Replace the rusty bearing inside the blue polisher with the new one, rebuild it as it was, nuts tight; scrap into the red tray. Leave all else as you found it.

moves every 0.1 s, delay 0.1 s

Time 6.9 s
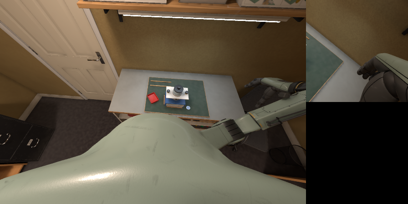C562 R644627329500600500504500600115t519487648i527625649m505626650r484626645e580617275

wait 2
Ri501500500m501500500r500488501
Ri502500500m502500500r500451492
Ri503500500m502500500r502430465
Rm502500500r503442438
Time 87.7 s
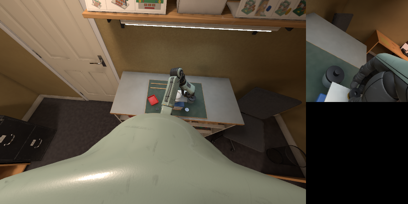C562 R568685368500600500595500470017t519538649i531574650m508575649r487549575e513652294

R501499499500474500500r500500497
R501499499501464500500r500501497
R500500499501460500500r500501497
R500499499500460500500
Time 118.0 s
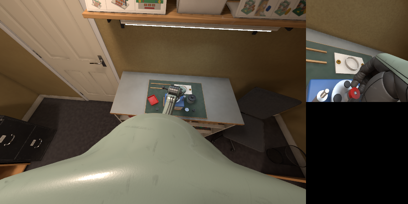C562 R550694369500600500576500565022t520536648i531577650m507576650r487550568e505662268

R500500501499536500500
R499500501499538500500
R499500501499539500500t499499500m501500500r500498509
R500500501499539500500i500496500m501496500r500498512
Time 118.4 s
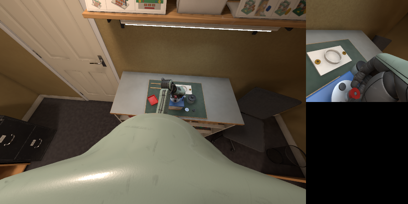C562 R549694369499600501599500514022t520536648i531577650m508576650r487550568e505659280

R500499501499536500500
R500499501499512500500i500495500m500501500
R499500500498482500500t500503500i500499500m499498499
R499500499499465500500t501513497i499496498m499493497r500500498
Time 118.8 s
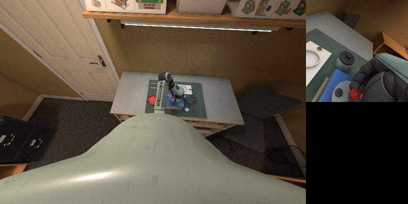C562 R549694369500600500599500484021t519534648i531573650m508576650r487548579e505656285

R499499498500460500500t502521494i498492497m499488496r500500496
R500499499500460500500t502523492i498489496m500488495
R501499499500462500500t500523493i498487496m500487495r500500496
R501499499501463500500r500500497
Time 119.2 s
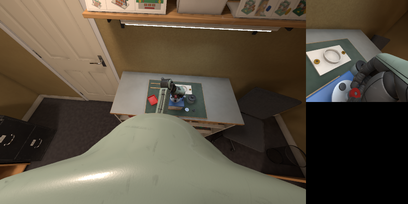C562 R549694369500600499591500541017t521538648i530574650m508574650r487548576e505661272

R500499499501465500500r500500497
R500499499501466500500t500523492r500501497
R501499499500467500500
R501499499500468501500r500501497
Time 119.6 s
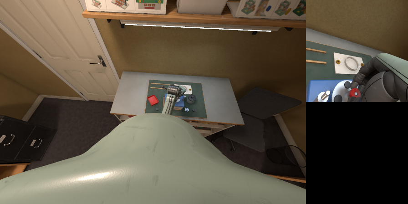C562 R549694369500600500558500581017t521538648i530573650m508574650r487549572e506662265

R501499500500468501500
R501499499501467500500t499522492m499487494r500501497
R501499499501466500500
R501499500500465501500
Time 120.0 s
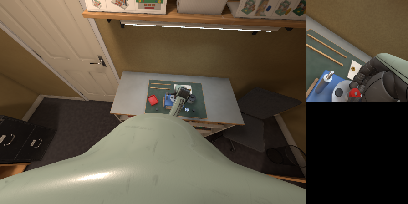C562 R550694369501600500513500599016t521538648i530573650m508574650r486550568e511662267

R501499500500464501500r500501499
R501499500500462501500
R501499500500460500500
R501499500500458500500
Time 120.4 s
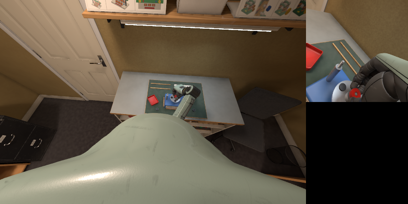C562 R550694369501600500459500591016t520538648i530573650m508574650r486551567e520657277

R501499500499455501500
R502499501499456501500t500512497i499495499m500493498
R501499501500459501500t501500500i500501500m500499500
R501499500500478501500m500501500
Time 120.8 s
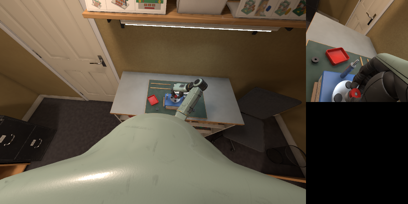C562 R550694369500600500412500548017t520537648i530573650m508574650r486551567e531648292

R500499500499509500500t499500500
R500499500499532500500t499500500i500500499m500501500
R500500499500542500500t499499500i500501500m500501500
R500500499501544500500t500498499i500502500m500502499
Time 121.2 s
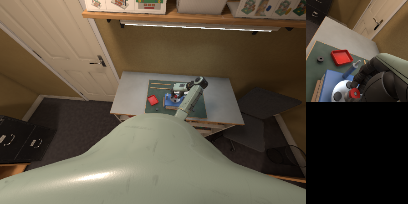C562 R550694369500600499423501564021t520536649i530575650m508576650r486551567e526653284

R500500499501543500500
R500500500500541500500t500499500i499501500m500501500
R499500500500538500500
R499500500500536499500t500501500
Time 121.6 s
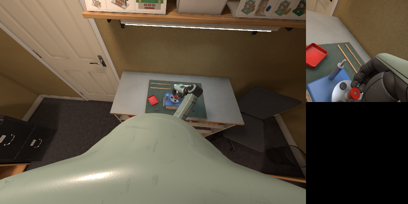C562 R550694369499600499477501597025t520534648i530577650m508578650r486551567e515660271

R499501500500534499500i500499500
R499501500500533499500
R499501500500532500500
R499500500500532500500
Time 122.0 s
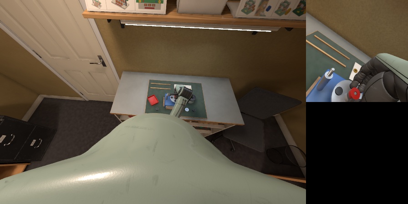C562 R550694369500600499529501596024t520535648i530577650m508578650r486551567e508662266

R499500500500531499500
R500500501500532499500
R500500501500533500500
R500500501500534500500
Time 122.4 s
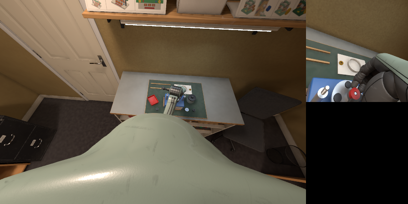C562 R550694369500600500571500571024t520535648i530577650m508578650r486551567e505662268

R500501500499535500500
R499500500499537500500
R499500501500539500500
R500500501499539500500t500500501i501498500m500497500r500497513
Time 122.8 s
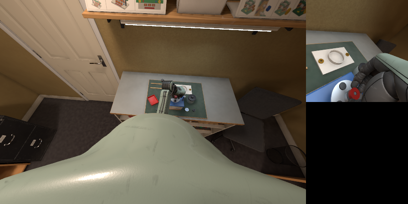C562 R549694369500600501597500523024t520535648i530577650m508578650r486551567e505659278

R500500501499538500500t500503501i501495500m500494500
R500500501499532500500i501500500
R500500500499518500500t500505500m500499500
Rt501508498i499496499m500496498r500500499
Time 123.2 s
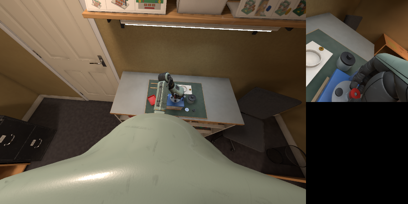C562 R550694369501600500596500473020t519535649i531575650m508574651r487548580e505654291

Rt502516495i498491498m500492496r500500496
hold
R500500500500495501500t502517494i499490497m499491496r500500496
R500500500500482501500t502518494r500500497
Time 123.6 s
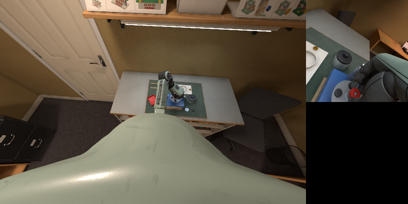C562 R550694370500600500596500472018t519537649i531574650m508574650r487548576e506654290

R500500499500469500500r500500497
R500499499500462500500t501518494i498490497m500491496r500501497
R500499499500460500500t501521493i497489496m500490496r500501497
R500499500501461500500t500523492i497488496m500489495r500501497
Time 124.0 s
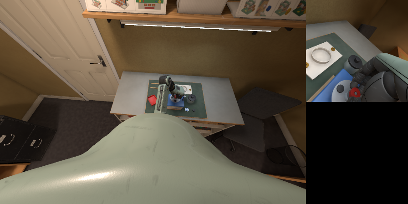C562 R550694369500600499598501519016t521538648i531574650m508573649r487549572e505660277

R500499500501463500500r500501497
R500499499501465500500
R500499500501466500500
R500499500501467500500t499523492i498487496m500490496r500502499
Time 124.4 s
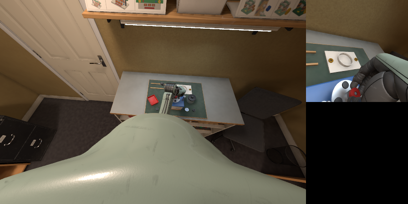C562 R549694369500600499573500568015t522538648i531574650m508572649r486550569e506662267

R500499500501467500500
R500499500500467500500
R500499500500468500500
R500499500500468501500
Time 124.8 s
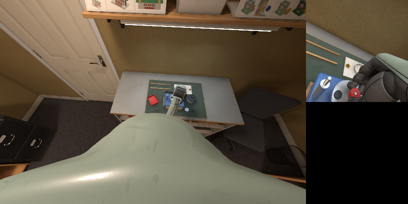C562 R550694369501600500531500595015t521538648i531573650m508573650r486552568e509662266

R501499500500466501500
R500499500500465500500
R500499500500463500500
R500499500500461500500
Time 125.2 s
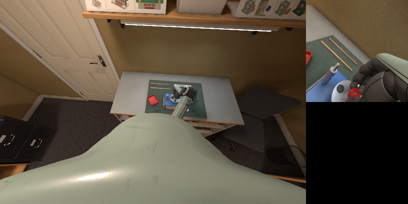C562 R550694369501600500479500598015t521538648i531573650m508573650r486552568e516659273

R500499500499460500500
R500499500499457500500
R500499500499456501500t499517495i498491497m500492497
R500499500499458501500t500506498i499497499m500497499
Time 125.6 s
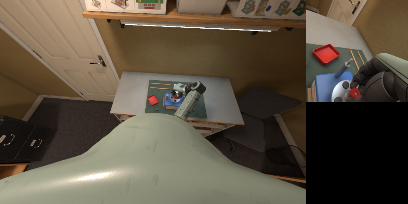C562 R550694369501600500425500566015t521538648i531573650m508573650r486552568e528652287

R500499500500466500500t500499500i500501500m500501500
R500499500500495500500
R500499499499524500500t499500500m500501500
R499500498500539500500t499500500i500500499m500501500
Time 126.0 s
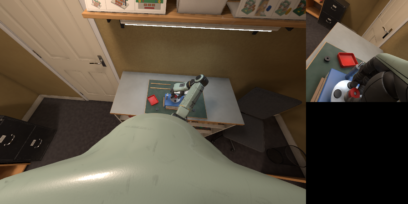C562 R550694369500600500411500545019t521536648i532575650m508574650r486552568e530650289

R499500499500544500500t501498500i500502500m500503500
R500500500500544500500i500503500
R500501500501542499500
R499501500501540499500i500501500m500500499
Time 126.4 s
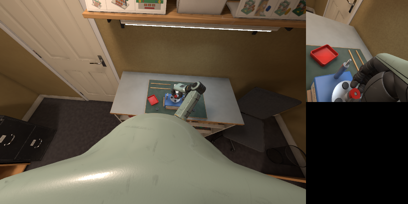C562 R550694369499600499455501589024t521534649i532578650m508577650r486552568e519658275

R499500500500538499500t499500500m500501500r500498504
R500499500500536499500i499500500r500497507
R500500500501534499500r500497508
R499500500501533499500t499500500r500499506
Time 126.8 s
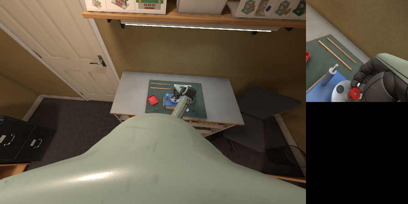C562 R550694369500600499510501599025t520534649i531578650m508578650r487549573e510662267

R499500500500532499500r500500505
R499500500500533499500r500500503
R500500501500533500500
R500500501500533500500
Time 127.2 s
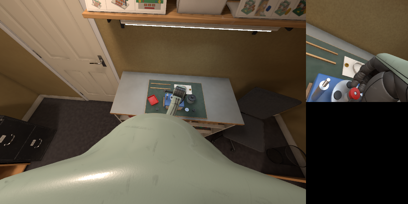C562 R550694369500600500557500582025t520534649i531578650m508578650r487549579e506662266

R500500501500533499500
R499500501499534499500
R499500500499536500500
R499500501499538500500
